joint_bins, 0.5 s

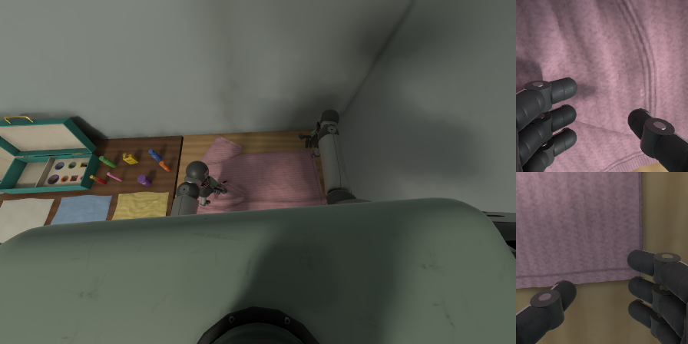R joints 18 3 8 72 7 -90 -14, 559 -320 74, -1 0 -100, 100 -2 -1, 41, tips 0 -30 145, 23 28 146, 0 29 147, -23 28 147. L joints -14 1 -4 106 -15 -97 -6, 353 199 62, -9 4 -100, -90 42 10, 40, tips 0 30 145, 23 -28 147, 0 -28 146, -23 -27 146. Torso joints 924. Base. Head -4 66. Camera 114 -5 847, 40 -3 -91, -7 -100 0

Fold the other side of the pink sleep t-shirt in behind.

128 128 128 128 128 128 128 82 128 128 128 128 128 128 128 128 128 128 128 128 121 129 128 134 128 129 128 83 128 128 128 128 128 128 128 128 128 128 128 128 128 137 127 128 128 128
